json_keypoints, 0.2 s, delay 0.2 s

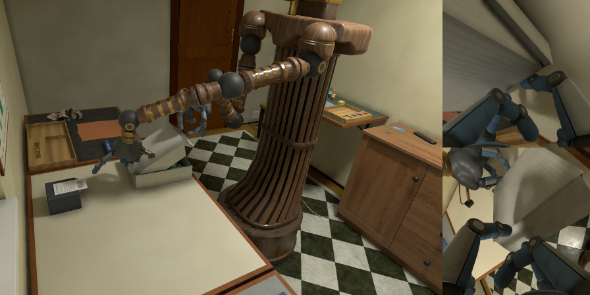R 630 68 983, 59 17 -79, -80 5 -59, 32, tips 0 -24 177, -26 0 114, 0 27 179, -140 0 161. L 899 59 831, -2 -31 -95, 7 95 -31, 31, tips 0 24 176, -26 0 113, 0 -27 179, -139 0 161. Base. Camera 1173 1208 1568, -49 -74 -47, -86 51 9
{"right": {"points": [559.1, 48.6, 1077.9, 650.8, 67.1, 998.5, 609.2, 69.8, 967.9], "thumb": [0.0, -23.9, 176.6], "index": [-25.7, 0.0, 113.7], "middle": [-0.1, 27.5, 179.1], "ring": [-139.7, -0.1, 160.8]}, "left": {"points": [901.9, 96.4, 945.5, 901.0, 83.6, 823.5, 897.6, 35.0, 839.3], "thumb": [0.0, 23.7, 176.3], "index": [-25.7, 0.0, 113.1], "middle": [-0.1, -27.1, 179.2], "ring": [-138.7, 0.0, 161.3]}, "base": [0.0, 0.0, 0.000]}

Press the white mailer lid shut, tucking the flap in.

{"right": {"points": [560.0, 49.4, 1075.5, 651.8, 67.8, 996.1, 610.0, 70.7, 965.4], "thumb": [0.0, -24.0, 176.6], "index": [-25.1, 0.0, 114.0], "middle": [0.0, 28.2, 179.5], "ring": [-139.2, -0.1, 160.5]}, "left": {"points": [901.8, 96.3, 945.5, 901.0, 83.7, 823.5, 897.5, 34.9, 839.4], "thumb": [0.0, 23.8, 176.3], "index": [-25.6, 0.0, 113.1], "middle": [0.0, -27.2, 179.2], "ring": [-139.7, 0.0, 160.4]}, "base": [0.0, -0.1, 0.000]}
